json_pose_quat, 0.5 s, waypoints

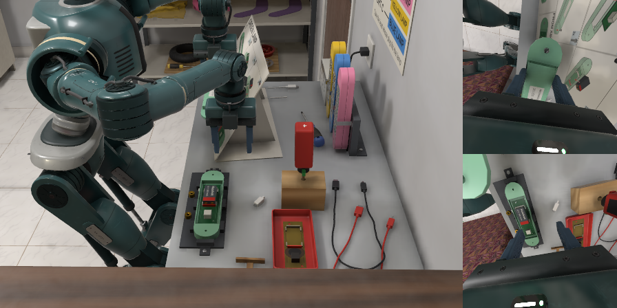R 399 -217 951, 1 0 -100, 100 -1 1, 65. L 345 42 996, -1 0 -100, 100 0 -1, 52. Base. Camera 468 -1212 1638, -6 81 -58, 100 5 -3
{"right": {"position": [0.399, -0.217, 0.951], "rotation": [0.003, 0.711, 0.703, 0.005], "gripper": 0.065}, "left": {"position": [0.345, 0.042, 0.996], "rotation": [0.003, -0.707, -0.708, 0.001], "gripper": 0.052}, "base": [0.000, 0.000, 0.000]}

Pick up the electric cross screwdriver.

{"right": {"position": [0.479, -0.214, 1.038], "rotation": [0.003, 0.716, 0.698, 0.001]}, "left": {"position": [0.333, -0.072, 0.962], "rotation": [0.000, -0.707, -0.708, 0.003], "gripper": 0.042}}
